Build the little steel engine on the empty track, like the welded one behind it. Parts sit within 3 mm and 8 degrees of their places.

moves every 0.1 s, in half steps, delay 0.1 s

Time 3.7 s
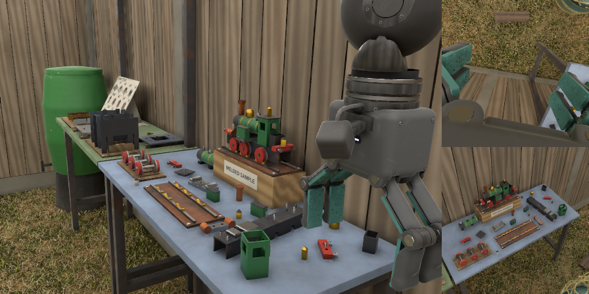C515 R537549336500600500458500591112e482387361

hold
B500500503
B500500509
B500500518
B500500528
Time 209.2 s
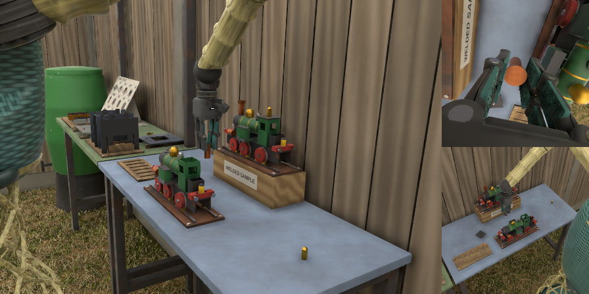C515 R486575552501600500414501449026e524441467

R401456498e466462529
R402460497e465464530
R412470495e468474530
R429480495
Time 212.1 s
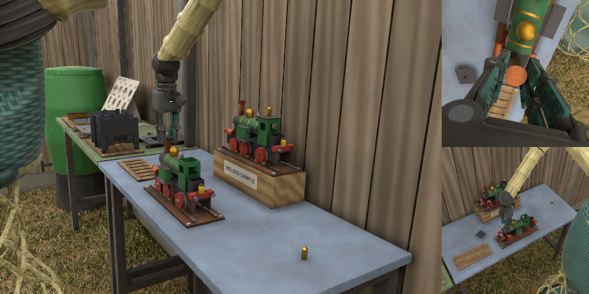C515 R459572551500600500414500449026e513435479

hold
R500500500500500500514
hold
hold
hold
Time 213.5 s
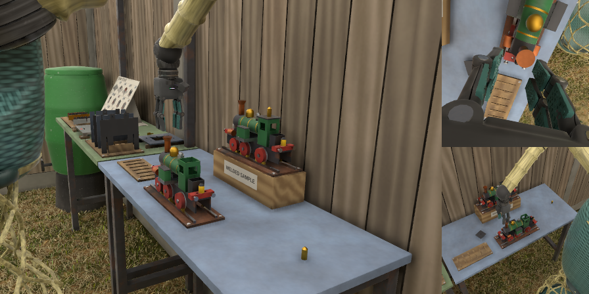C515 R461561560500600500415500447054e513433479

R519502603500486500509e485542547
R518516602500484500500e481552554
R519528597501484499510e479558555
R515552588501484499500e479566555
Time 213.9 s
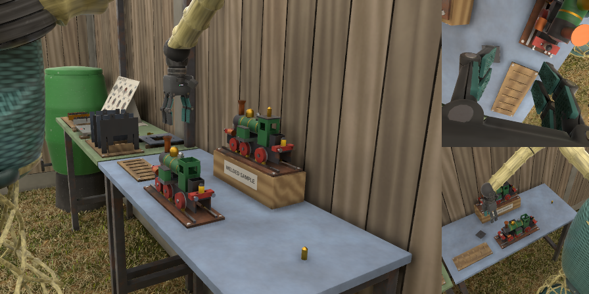C515 R465564582500600499422499437074e509444490

R513572575501484499500e479576555
R510590558501484499500e482580547
R509600542503484500500e485584541
R506604528504484499500e486580534
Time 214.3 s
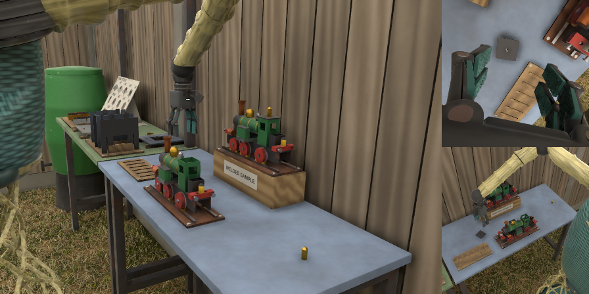C515 R468582595500600499430499428074e505461501

R504604521504484499500e486576528
R500598511501488499500e486570523
R500584506501494499500e487560519
R500562500
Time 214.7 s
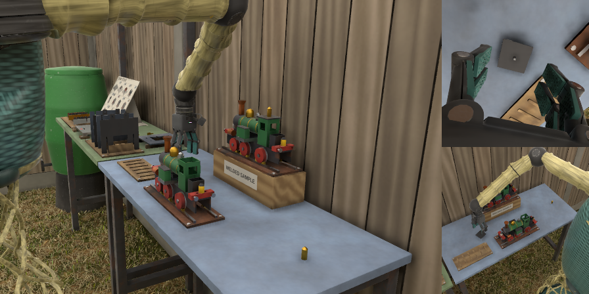C515 R468603598500600499437499422074e502477506

R500536500501498499500
R500516500
hold
hold
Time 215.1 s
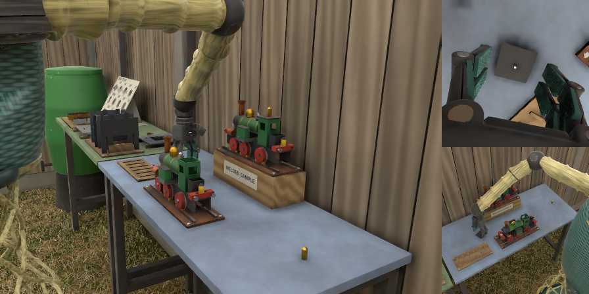C515 R468608599501600500438500422074e501480507

hold
R500506500
R500514500
R499526499
R499534499
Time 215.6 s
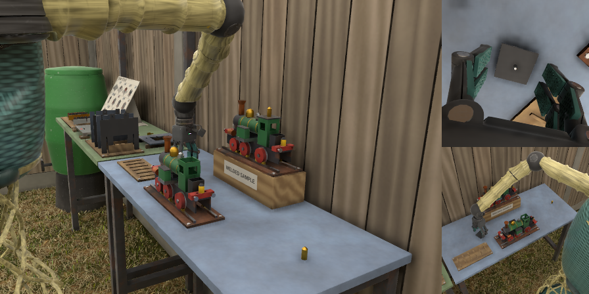C515 R468610598501600500438500422074e500482508

R500530500
R499518501
R499508501
hold
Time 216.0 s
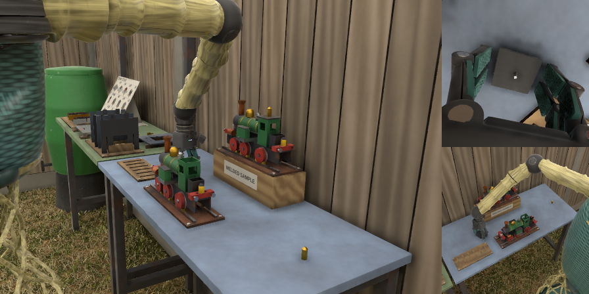C515 R468615598501600500438500422074e499485508

hold
R499500499500500500473
Re503502497
hold
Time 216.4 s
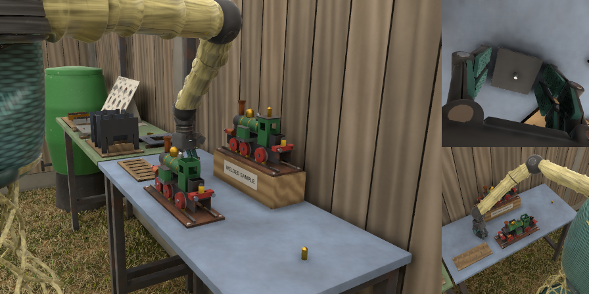C515 R468616598501600500438500422060e499485508

hold
hold
hold
R500488500
R501474499
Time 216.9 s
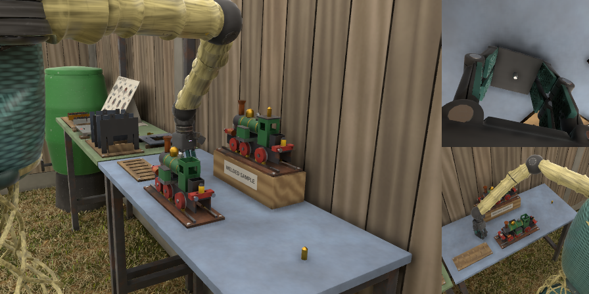C515 R468616598501600500438500422057e500485508

R508452489e518466484
R517436474500502500500e532452470
R531428454500506500500
R539430437500508500500
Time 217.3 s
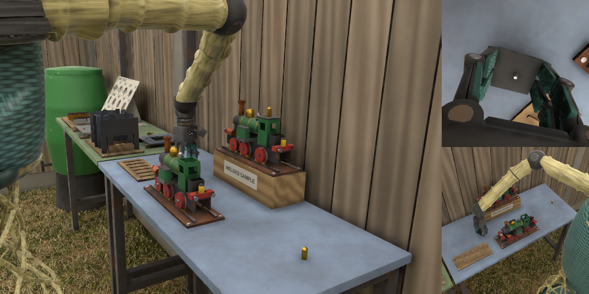C515 R471604595501600500437501423057e506474502

R545436429499510501500e552434436
R546440425499512501500e552440430
R542444420499512501500e546440430
R535444416499514501500e542436426
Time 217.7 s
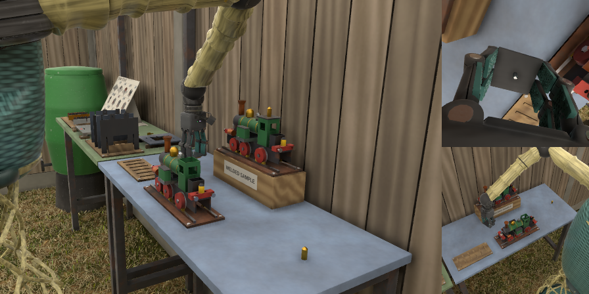C515 R480591579501600501431501428057e516459488

R527446412497514500500e535436428
R518448411497512500500e532442428
R509450408497512500500e528442426
R501452405497514500500e522442426
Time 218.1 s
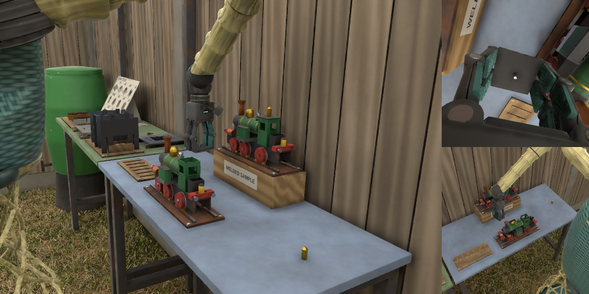C515 R485580560501600500424501435057e523446472

R493452404499514501500e516446429
R488454404499512501500e513446429
R485460401497512500500e511450429
R482466404497512500500e509458433
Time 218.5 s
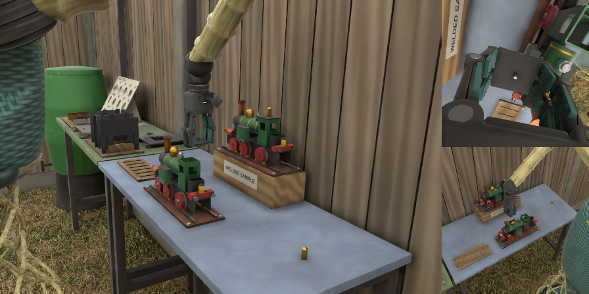C515 R483570539500600500418500443057e526434456

R482480407497510500500e509468439
R484496417499508501500e508480452
R487520436e507496473
R493536459499502499500e507514496
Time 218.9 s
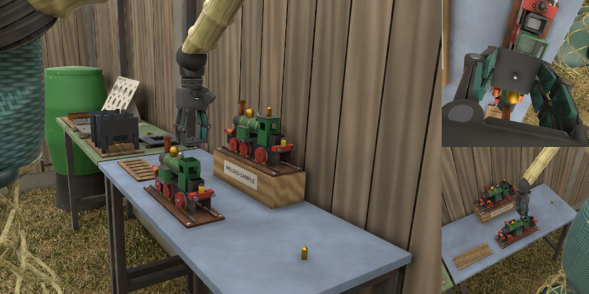C515 R480567520500600500414500448057e528429445

R497538480
R497528494
R499514499
hold
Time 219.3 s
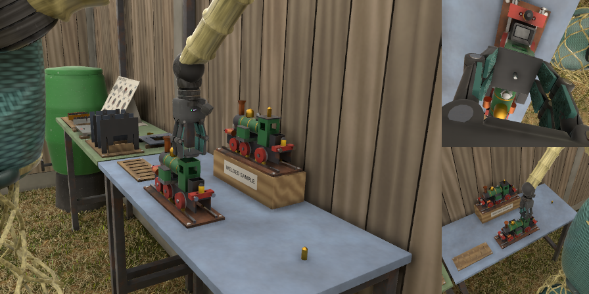C515 R479574516500600499414500449057e529432447

hold
hold
R499500501
R499504501
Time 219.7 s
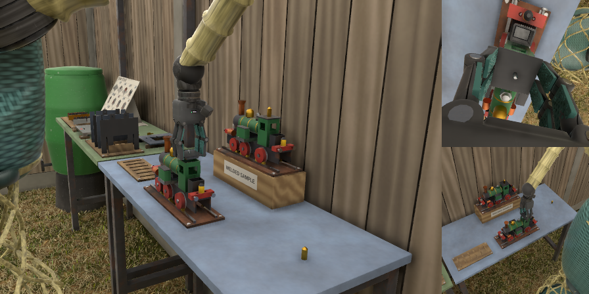C515 R479574516501600499414500449057e529432447

R499506501
R499508501
R499508501
R499508501
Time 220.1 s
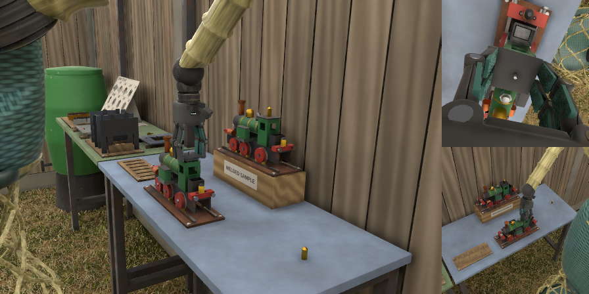C515 R479576517501600499414500449057e529433449

R499508501
R499508499
R499508499
hold
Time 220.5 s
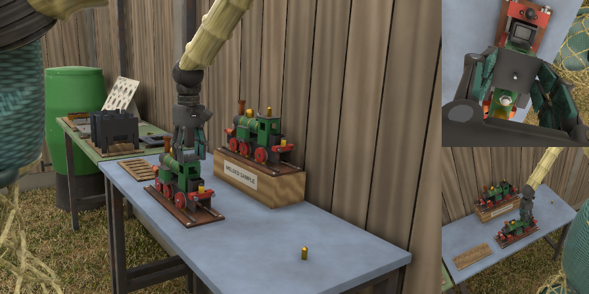C515 R479577517501600500414501449057e529434450

hold
R500506500497500500500
R499504499496500501500
R499502499
R499502499497500500500
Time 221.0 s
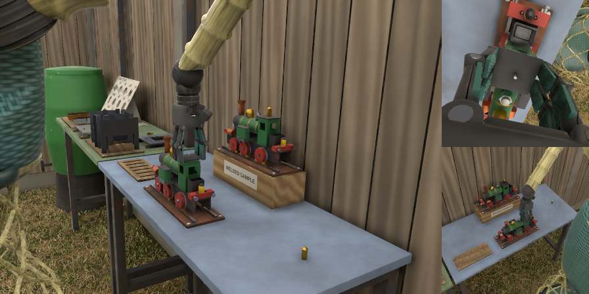C515 R479577517501600499414500449057e529434450

R497502500
R496502499
hold
R500502500
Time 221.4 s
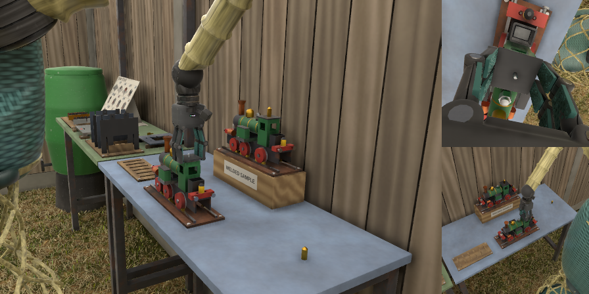C515 R479577517501600498414500449057e528434451

R500502500
R500504500
hold
R499502501
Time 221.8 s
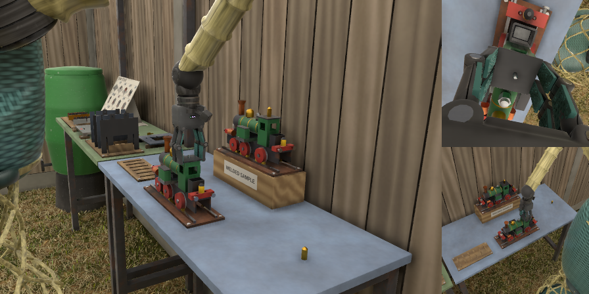C515 R479578517501600498414500449057e528434451

hold
hold
R500498500
hold
R499500501
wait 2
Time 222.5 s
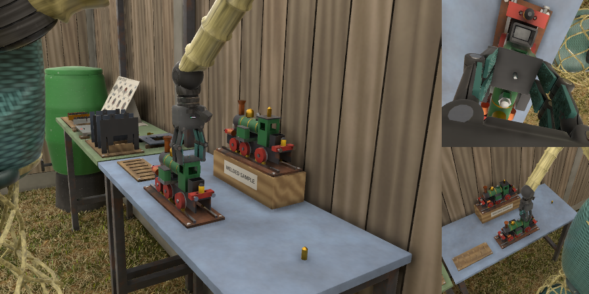C515 R479578517501600498414500449057e528434451

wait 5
R500500500500500500511
hold
hold
hold
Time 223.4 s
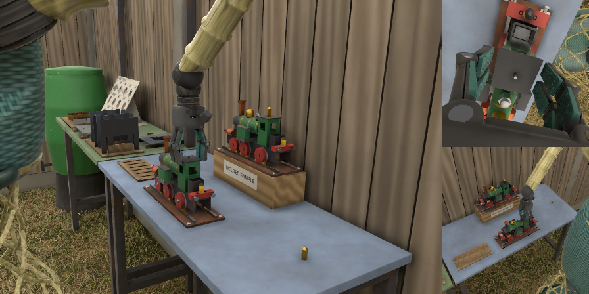C515 R479578517501600498414500449068e528434451

hold
hold
R499490499
R499478499
R500462500
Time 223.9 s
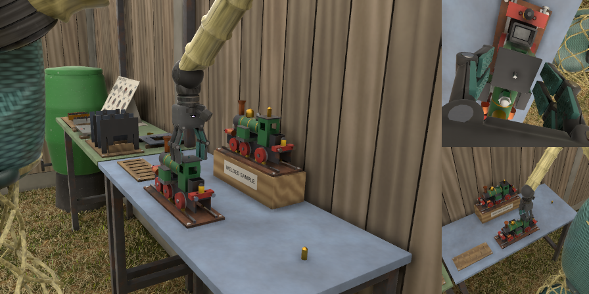C515 R479576517501600498414500449068e528432450

R501454499e496476476
R513466487e504484465
R529488473e511494455
R549506456e519504440
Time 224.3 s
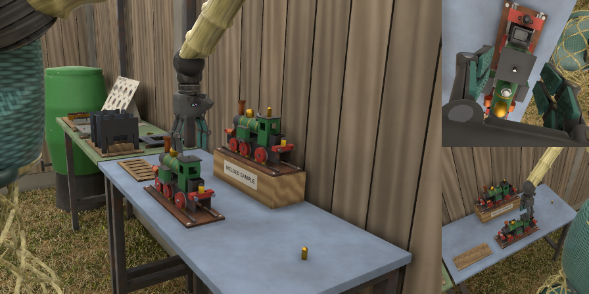C515 R482569514501600498414500449068e529428442

R563516444500502500488e525512426
R572522436e526516419
R571526433500500500486e523520416
R573528434e520522416
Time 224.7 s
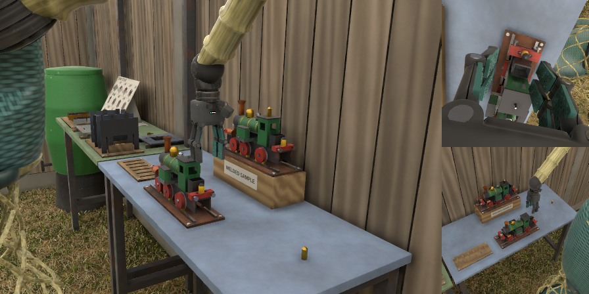C515 R496574501501600499414500449048e534432425

R574530433499500499492e519524418
R573530434e516522418
R573532434501500499491e511524421
R573530434e506524419
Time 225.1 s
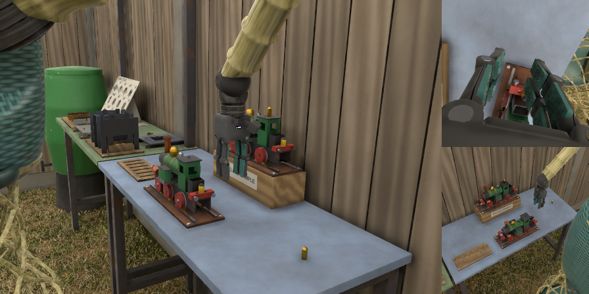C515 R513581486500600499414500449030e538438406

R573528434e505524421
R573530434e504526422
R573530434e501528425
R573532434500500500500
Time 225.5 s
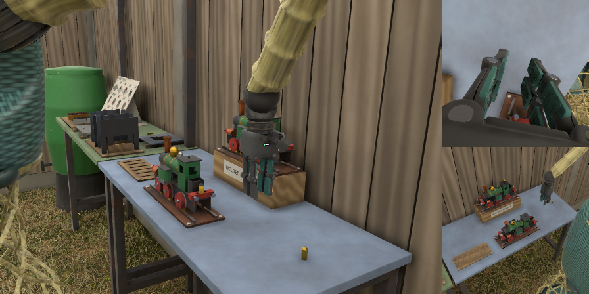C515 R529587472500600500414500449030e538444388

R573534434
R570536434e497532443
R566540439e497532446
R557544447e500532463
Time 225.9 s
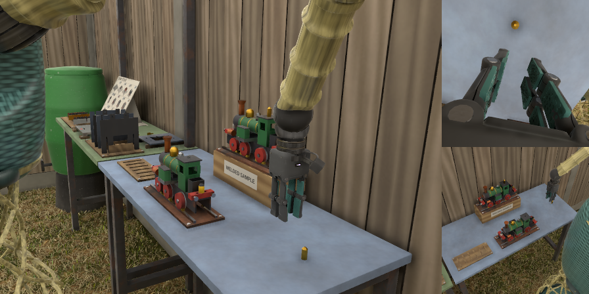C515 R544596457500600500414500449030e538451375

R546544459
R527536476
R511526491
R503512497
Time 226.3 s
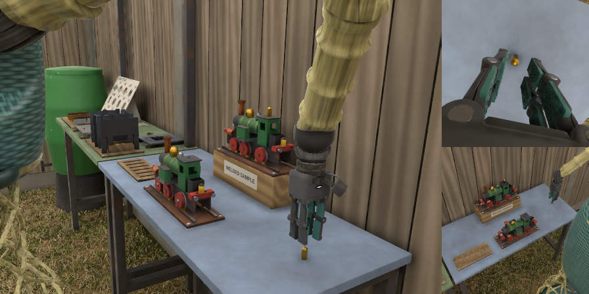C515 R551604451500600500414500449030e538455374

R500502500501500499500
hold
hold
hold
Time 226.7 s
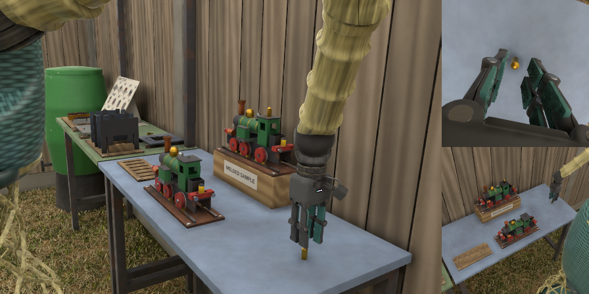C515 R551604451500600501414501449030e538456373

hold
R497496503
hold
hold
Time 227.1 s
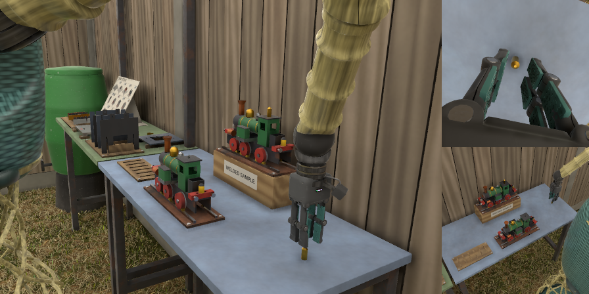C515 R551604451500600501414501449030e538455373

hold
R499508501
R499518501
R499534501e509520517
R499542501e510526518
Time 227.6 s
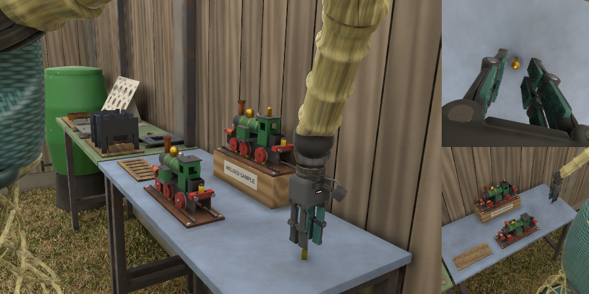C515 R551607451500600501414501449030e540457376

R499536499
R499524499
R499510501
hold
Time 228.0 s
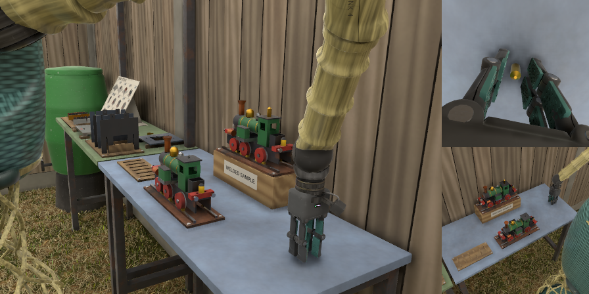C515 R551614451500600500414500449030e541460379

R499498501
R497500500500500500470
hold
hold
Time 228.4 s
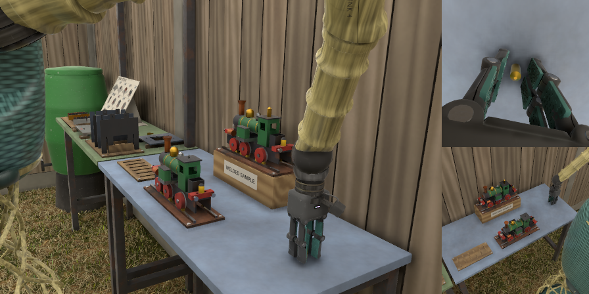C515 R551614451500600501414501449022e541460379

hold
hold
hold
R499486501
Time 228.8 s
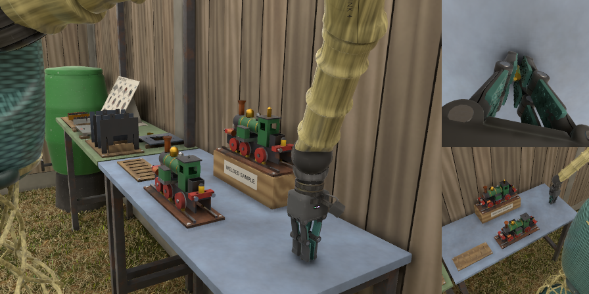C515 R551614451500600501414501449007e541460379

R494474506
R479460519
R461452534e496472507
R445446550e497470520
